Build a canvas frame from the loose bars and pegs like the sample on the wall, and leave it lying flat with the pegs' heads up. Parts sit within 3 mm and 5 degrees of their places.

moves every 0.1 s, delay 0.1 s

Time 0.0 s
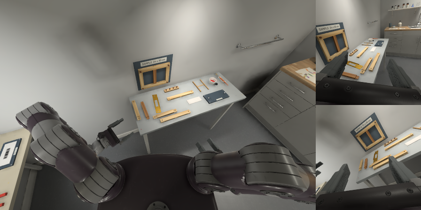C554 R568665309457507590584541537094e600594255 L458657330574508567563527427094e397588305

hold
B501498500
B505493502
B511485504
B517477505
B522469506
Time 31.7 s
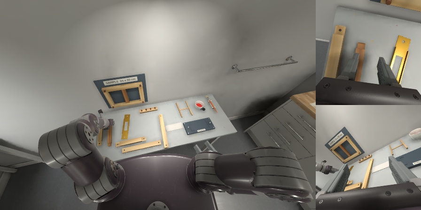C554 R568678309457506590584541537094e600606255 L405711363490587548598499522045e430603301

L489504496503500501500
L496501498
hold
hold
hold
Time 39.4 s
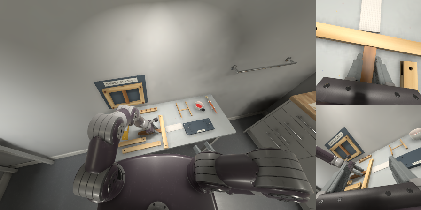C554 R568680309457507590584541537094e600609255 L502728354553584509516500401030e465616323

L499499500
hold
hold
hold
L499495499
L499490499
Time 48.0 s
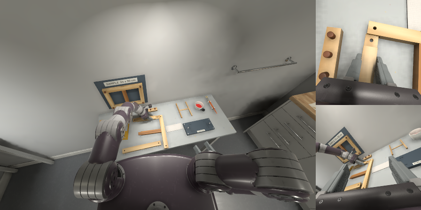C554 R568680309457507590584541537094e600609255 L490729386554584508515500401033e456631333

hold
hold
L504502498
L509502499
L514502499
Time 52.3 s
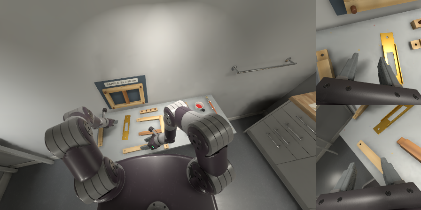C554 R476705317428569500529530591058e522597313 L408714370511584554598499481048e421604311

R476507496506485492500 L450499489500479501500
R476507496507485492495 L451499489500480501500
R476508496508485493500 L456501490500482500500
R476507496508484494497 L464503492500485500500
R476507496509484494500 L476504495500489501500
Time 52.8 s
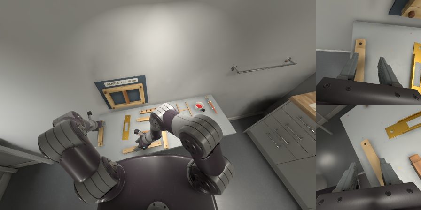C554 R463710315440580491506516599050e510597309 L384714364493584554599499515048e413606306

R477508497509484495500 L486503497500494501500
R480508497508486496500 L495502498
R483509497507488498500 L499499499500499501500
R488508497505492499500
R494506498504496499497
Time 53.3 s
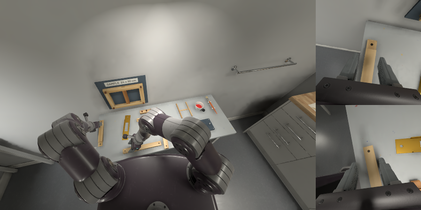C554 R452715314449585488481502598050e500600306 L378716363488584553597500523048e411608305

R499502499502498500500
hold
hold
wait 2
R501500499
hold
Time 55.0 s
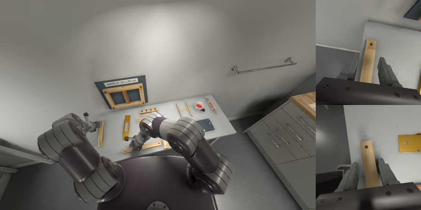C554 R454725316450586489478500598047e500609307 L378716363487584553597500523048e411608305

R502512500
R501506499
R501502499 L502499499
hold
hold
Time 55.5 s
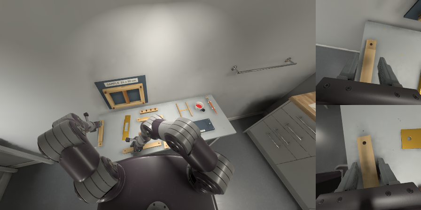C554 R454730316450586489478500598047e500615307 L379716363487584553597500523048e412608305

R501499499500499500460
R501499499500499500460
R501499499500500500463
hold
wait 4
R502498498
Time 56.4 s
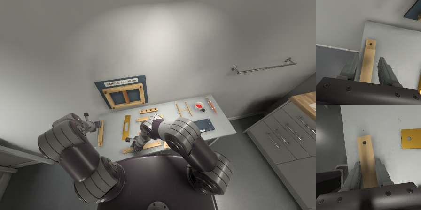C554 R454730316450586488478500598034e500615307 L379716363487584553597500523048e412608305

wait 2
R501499499
hold
R501498499
R501494499
R501487499
R501476499
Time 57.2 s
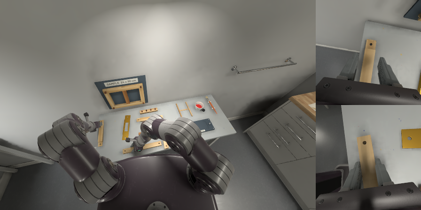C554 R454729316450586488478500598034e500614307 L379716363487584553597500523048e412608305

R502466500500501500500
R508462503500503500500
R514464508500506500500
R524474514500511500500
R532484520500515500500
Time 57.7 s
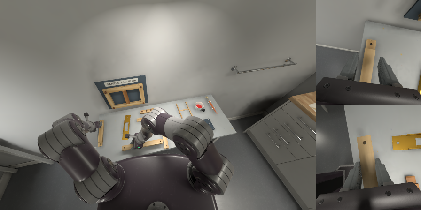C554 R457713317449586491483499598034e503599306 L379716363488584553597500523048e412608305

R539492523500518499500e530493500
R541495525500520499500
R543497526500520500500
R543497526500520500500e529498501
R543497526500520499500
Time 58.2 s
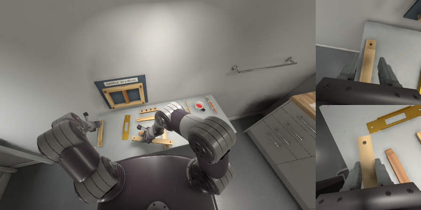C554 R476707329448585507514500599034e518592307 L379715363487584553597500523048e411607305

R543497526500521499500
R544497526500521499500e522496506
R544497526501521499500e521497506
R544497526501521499500
R545498526500521499500
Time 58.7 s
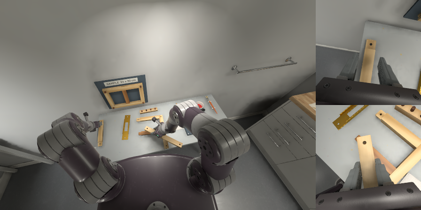C554 R497706342454585525548501588034e531591309 L378715363487584553597500523048e411607305

R545497525500520499500
R545497525500520499500
R544497525500521499500
R545497525500521499500
R545496525501521500500
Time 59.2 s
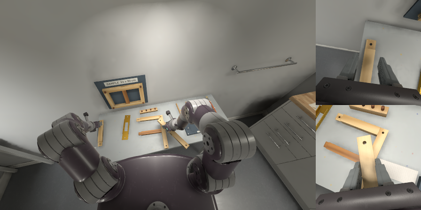C554 R520705355466586539576501565034e542590311 L378715363487584553597500523048e411608305

R545497525501521500500 L501500499
R545497525500521499500 L502507501
R545496524500520499500 L503516503
R542496523500519499500 L503524504
R537497520500517499500 L502527503
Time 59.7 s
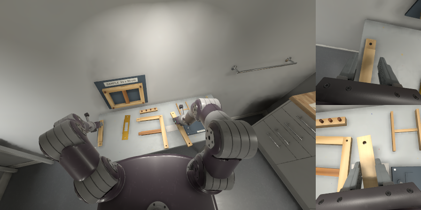C554 R542704368482586549594500533034e551591313 L379719364488584553597500523048e411611306

R528498515500513500500 L501522501
R519498509500509500500 L501513499
R510498503 L501505498
R504498500
hold
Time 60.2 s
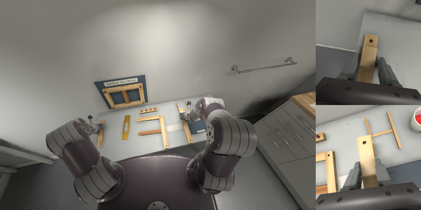C554 R555703375493586551599500514034e555592314 L379728365488584553597500523048e411621306

L501499499500500500460
L501499500500500500460
L501499499500500500460
L500499499500500500490
L500499499500500500490
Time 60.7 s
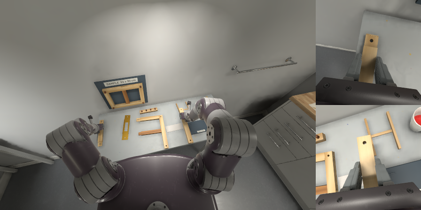C554 R555703375493586551599500514034e555592314 L379728365488584553597500523033e411621306

L501499499500500500490
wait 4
L501494499
L501488499
L502477498500501500500
L504470497500502500500
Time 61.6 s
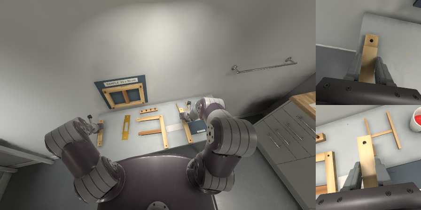C554 R555703375493586551599500514034e555592314 L380726365488584553597500523033e412619306

L513468495500505500500
L523472492500509500500
L534482488500513499500
L542491485500517499500
L548496483500519499500
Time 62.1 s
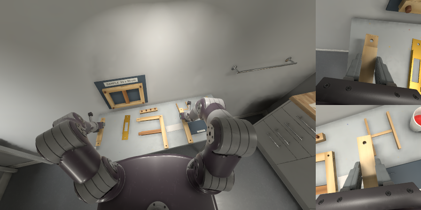C554 R555703375493586551599500514034e554592314 L390713361495584554600500509033e415605304

L550498482500520499500
L551499481500520499500
Re500500500 L550500481500520500500e512493498
L550500480500520499500
L550499480500520499500
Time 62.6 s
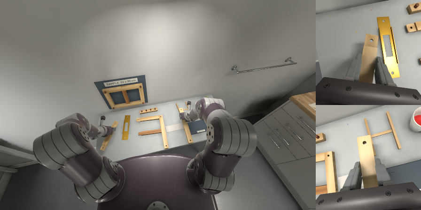C554 R555704375493586551599500514034e554593314 L415713352514584553597501474033e422601300

L550499480500520499500
L550499480500521499500
L551499479500521499500
L550499480500520499500
L549499479500520499500
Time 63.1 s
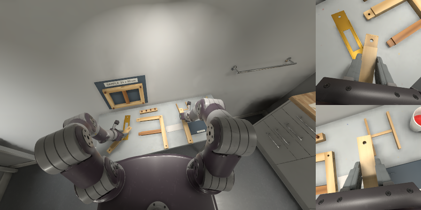C554 R555704375493586551599500514034e554593314 L440713342531584544582500442033e430598299

L549499479500520499500
L548499479500520499500
L548499479500520500500
L548498479500520500500
L548498479500520499500
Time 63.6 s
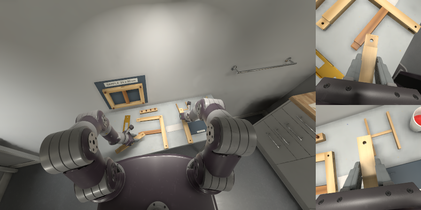C554 R555704375493586551599500514034e554593314 L465713332544584531557500418033e441596302

L547499479500520499500
L547500479500520499500
L544502480500519499500
L539506482500517499500
L530514486500513499500
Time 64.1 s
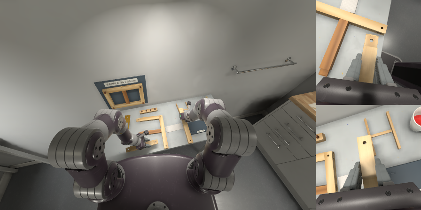C554 R555704375493586551599500514034e554593314 L489714322552584514526500403033e456596304

L521522490500509499500
Re500500500 L510527494500505499500e513526526
L503527497e508526527
Re500500501 L500523499e503522512
L500515499
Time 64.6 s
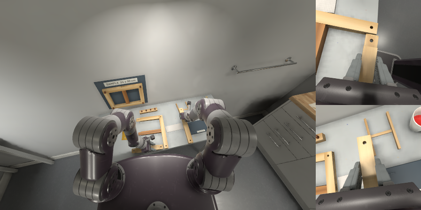C554 R555703375493586551599500514034e554592314 L496726319554584507515499401033e464607311

L499508497
L499504499
L499503499
hold
hold
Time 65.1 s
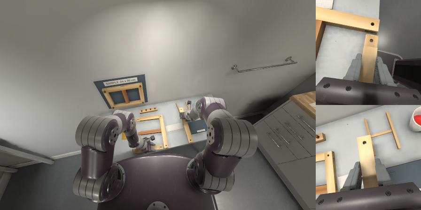C554 R554702375493586551599500514034e554591315 L496728319554584508515500401033e464610312

L501502500
L503502501500499501500
L506501501
L508501501
L508501501
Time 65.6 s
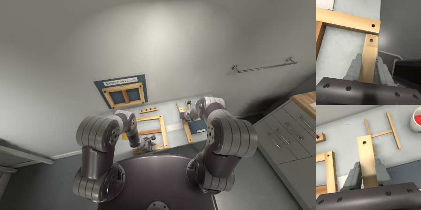C554 R555702375493586551599500514034e554591314 L498728319554584508516500401033e466610311

L507501500
hold
hold
hold
L505501500
L510501500
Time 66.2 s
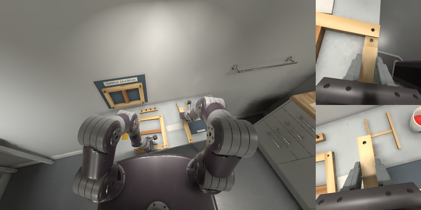C554 R555702375493586551599500514034e554591314 L500728320554584508516500401033e468610311

L513501501
L514501501500499500500
L511500501
L507500500500500500515
hold
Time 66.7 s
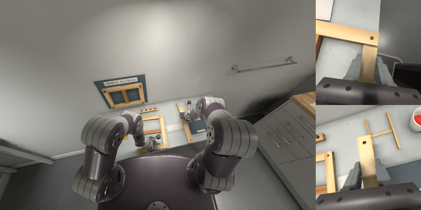C554 R555702375493586551599500514034e554591314 L506728321554584509517500401033e472610310

L501499500
hold
L500499499
hold
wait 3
L498500499
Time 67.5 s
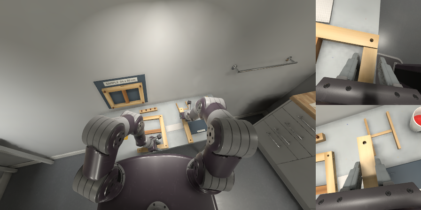C554 R554702375493586551599500514034e554591314 L507728321554584508516500401048e473610310

hold
L498500499
hold
hold
L500494499
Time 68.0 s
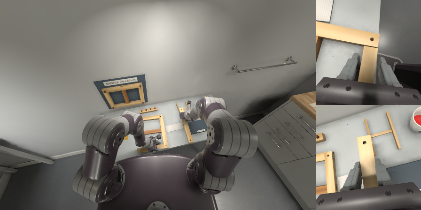C554 R555702375493586551599500514034e554591314 L507728321554584508516500401048e473610310

L499488499
L498477499
L495469499500498500500
L487465501500495500500
L476467503500492500500
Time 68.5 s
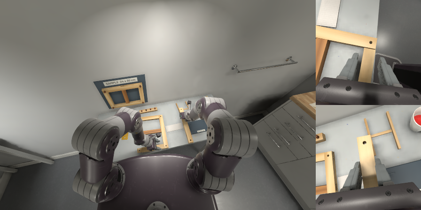C554 R554702375493586551599500514034e554591314 L505718321553584510518500402048e472602309

L463474506500489500500e471474505
L452481508500485500500
L446485510500483500500
L444488510500482500500
L444487509500482500500
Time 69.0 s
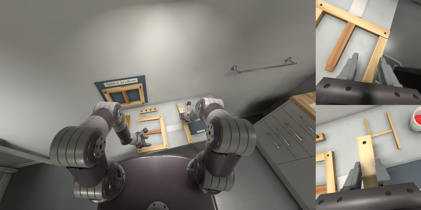C554 R555704375493586551599500514034e554593314 L483708325550584522541500409048e456591309

L444487509500482500500
L443488509500482501500
L447489509500483501500
L466493506499489501500
L486497502
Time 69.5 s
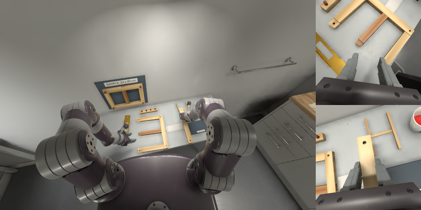C554 R555704375493586551599500514034e554593315 L455702331541583537567500425048e435585305

L498499500500499501500
hold
hold
hold
hold
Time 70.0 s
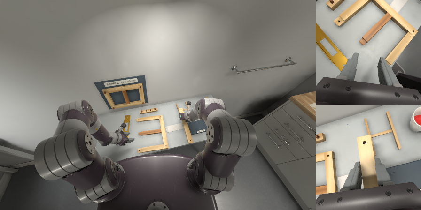C554 R555704375493586551599500514034e554593314 L454702331540584537568500427048e432584304

R493499500 L493498501500498500500
R485500501499500500500 L484496502500495500500
R472500503498500500500 L472493504500491500500
R460500504497500500500 L461491506500488500500
R450500505496499499500 L451489508500485500500
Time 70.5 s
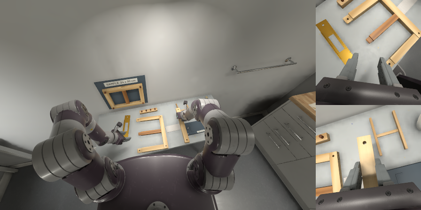C554 R546704377493587549599500513034e550594314 L445700333536584540574500433048e428583303

R445500505496499500500 L446488509500483500500
R443501504497499500500 L444487509500482500500
R444502502497499500500e471513497 L444487509500482501500e487495493
R445502499e470508504 L444487509500482501500e479492493
R445503497 L444487509500482501500
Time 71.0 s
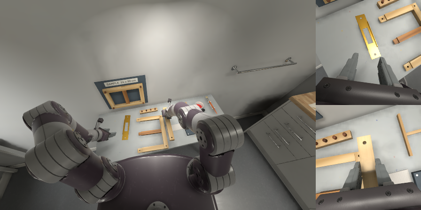C554 R519705380494590544599499514034e536600311 L417693337523584549591500458048e417578297

R444503495499499501500 L448488508500483500500
R445504491 L455490507500486501500
R445503490 L467491505500489501500
R446504489 L479493502500493501500
R448505487501500501500 L491496501
